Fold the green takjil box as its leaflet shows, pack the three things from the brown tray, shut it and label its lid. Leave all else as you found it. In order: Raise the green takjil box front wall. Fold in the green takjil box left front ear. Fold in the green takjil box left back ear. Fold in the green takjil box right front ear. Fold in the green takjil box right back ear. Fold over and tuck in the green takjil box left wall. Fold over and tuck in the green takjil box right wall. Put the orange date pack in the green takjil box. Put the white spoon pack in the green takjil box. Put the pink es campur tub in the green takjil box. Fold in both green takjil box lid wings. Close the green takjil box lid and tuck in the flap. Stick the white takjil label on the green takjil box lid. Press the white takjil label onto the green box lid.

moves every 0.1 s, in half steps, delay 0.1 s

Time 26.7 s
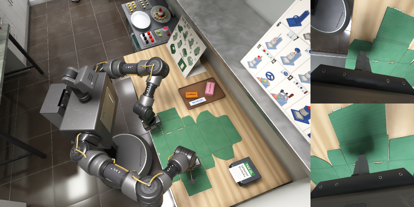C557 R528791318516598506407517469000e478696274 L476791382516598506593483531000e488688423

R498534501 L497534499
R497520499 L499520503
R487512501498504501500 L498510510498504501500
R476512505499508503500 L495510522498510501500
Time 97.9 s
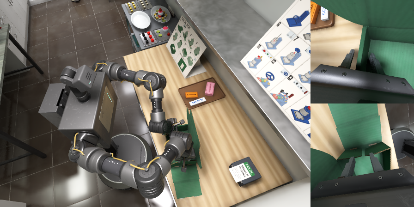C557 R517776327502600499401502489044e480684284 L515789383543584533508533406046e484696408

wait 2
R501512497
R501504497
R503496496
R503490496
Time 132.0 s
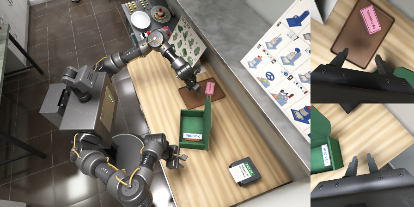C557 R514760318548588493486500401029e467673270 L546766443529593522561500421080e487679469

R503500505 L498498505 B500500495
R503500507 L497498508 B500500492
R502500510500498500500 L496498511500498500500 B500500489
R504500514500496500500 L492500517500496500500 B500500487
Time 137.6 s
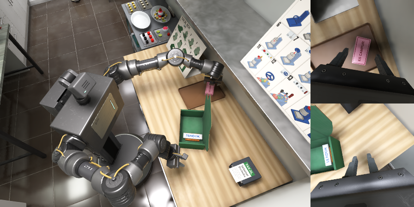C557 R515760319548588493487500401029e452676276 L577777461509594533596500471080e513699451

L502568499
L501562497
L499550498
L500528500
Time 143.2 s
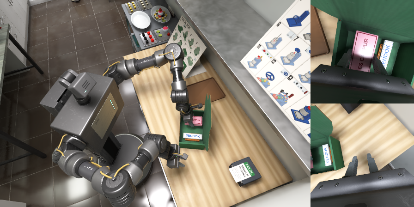C557 R515760319548588493487500401029e452676276 L537783390534594496487500401058e511687446

L497554499
L498540501500500500513
L500522500
L500508500
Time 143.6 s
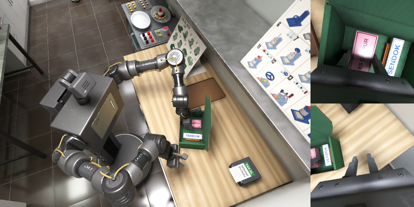C557 R515760319548588493487500401029e452676276 L537792390534594496487500401061e512693444

hold
hold
hold
L500458500
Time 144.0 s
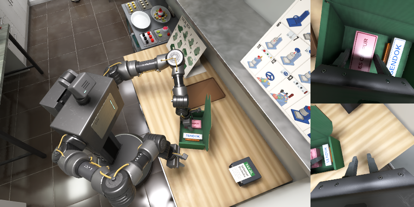C557 R515760319548588493487500401029e452676276 L537792390534594496487500401071e512694445

L500416500
L499390498e478422515
L496394506e475426518
L499412540494500507500e474446567
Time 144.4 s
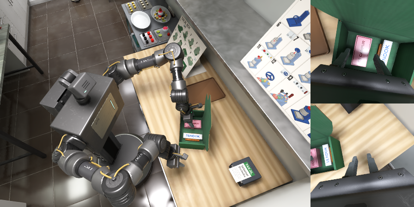C557 R515760319548588493487500401029e452676276 L537773391534594495487500401071e508681448

L502436579488502512500e470472620
L506458608483502517500e464498649
L510468615482504517500e457514648
L512472616481504520500e449522641
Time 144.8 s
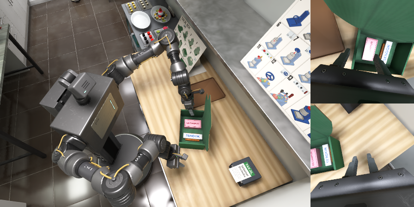C557 R515760320548588493487500401029e452676276 L538763409524596485486488402071e501678474

L517476611479504521500e447526622
L530476605480504523500
L548476597479504521500
L572478574481504520500
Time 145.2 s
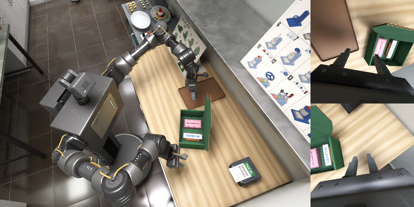C557 R515760319548588493487500401029e452676276 L544758431509595470486472405071e493683494

L589480549483504519500
L589482525484504518500
L569488510487504515500
L538492502493502510500
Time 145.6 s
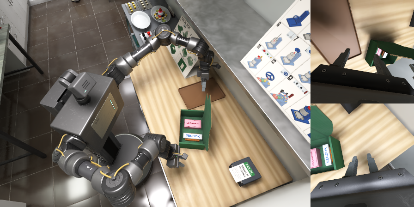C557 R515760319548588493487500401029e452676276 L560754438496591459488459410071e500683482

L513496500
hold
L498500501
hold
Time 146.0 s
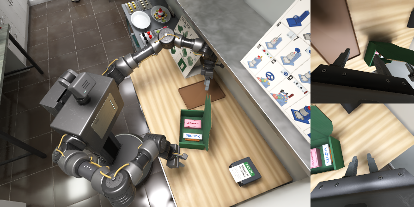C557 R515760320548588493487500401029e452676276 L562754439494591458489458410071e502683478

hold
hold
L499500498
L499500498
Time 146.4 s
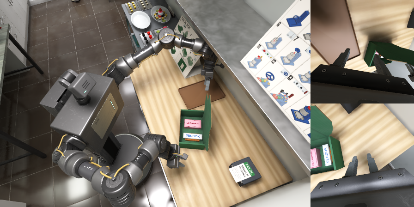C557 R515760319548588493487500401029e452676276 L562754438494591458489458410071e502683478

hold
hold
R498500496 L502500495 B500500501
R497500493500502500500 L502500490 B500500504
R495500489 L502498486500502500500 B500500509
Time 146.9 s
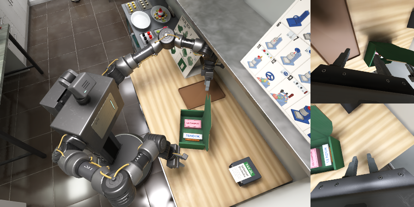C557 R515760319548588493487500401029e452676276 L562754438495591458489458410071e502683478

R493500490500502500500 L504500485 B500500514
R491498486500502500500 L507500481499504498500 B500500517
R489498481500504500500 L508500474499506498500 B500500519
R487500473500506500500 L510498464500506500500 B500500520
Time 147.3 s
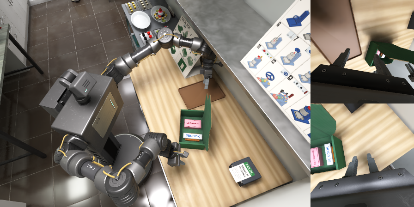C557 R516760323548588495490500401029e456676277 L561754443496591458491458410071e499683480

R486500469500508500500 L512500459500506500500 B500500519
R484500466500508500500 L514500454500506500500 B500500518
R484500466500508500500 L514500454500508500500 B500500515
R485500467500506500500 L514500458500506500500 B500500512
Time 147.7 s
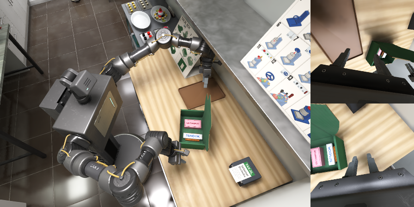C557 R517760324548588495490500401029e460676276 L560754444496591458492458410071e498684478

R486500471500506500500 L511498462500506500500 B500500508
R489502476 L510498469500504500500
R491500480500504500500 L507500472500504500500
R492500484 L506502480500504500500
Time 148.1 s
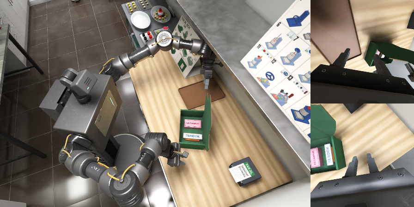C557 R515760321548588494488500401029e459676274 L561754440495591458490458410071e499684473

R495500489500502500500 L504500485
hold
hold
hold
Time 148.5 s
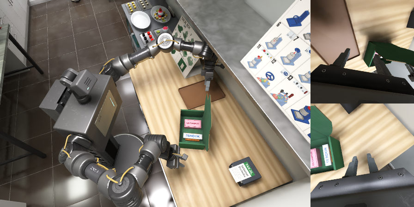C557 R515760319548588494487500401029e458676273 L562754438494591458489458410071e499684471

R533494495511496510540
R567490488525494521540
R589486483536492530540
R592486484538492533531
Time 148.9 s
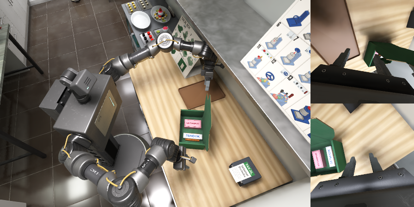C557 R526758317536593508489513401055e458680270 L562754438495591458489458410071e499684471

R585486489537492531500e535518546
R578486492533492529500e545506578
R569484492530492526500e548508599
R557486491529494524500e553526612
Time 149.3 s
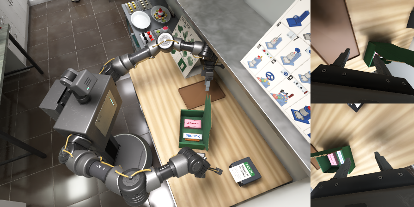C557 R541756315514594532490534406072e467683284 L562754438495591458489458410071e499684471

R545486492523496520500e548544601
R525488497e529534562
R506492499504500503500e509514520
Re500502500
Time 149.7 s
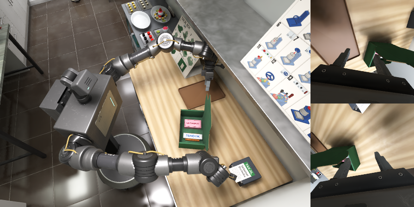C557 R547754314505591542489542410072e473689298 L562754438494591458489458410071e499684471

hold
hold
hold
R502500519 L499502487
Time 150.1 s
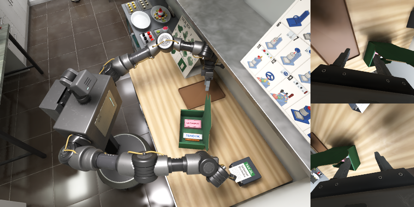C557 R547754314505591542488542410072e473689298 L562754438494591458489458410071e499684471

R504500536 L497500475
R504500536500498500500 L496500473
R503500525 L499500478
R501500517 L497500484
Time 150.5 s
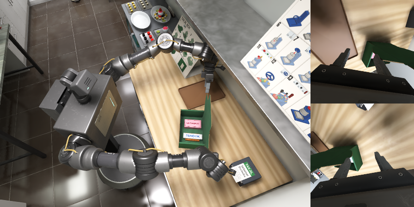C557 R548754320505591542489542410072e474689301 L562754433495591458489458410071e500684470

R498500514 L493500486
R492500511 L489498490
R485498509 L484498494
R476498511 L476498496500500500503
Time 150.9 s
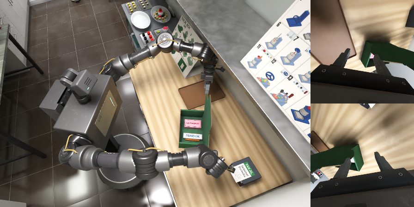C557 R547754322505591541489542410070e473688300 L560754431495591458489458410070e499684472

R471498514 L471498494500500500503
R465498519 L462498489
R461498525 L457496485
R458496533 L453496476
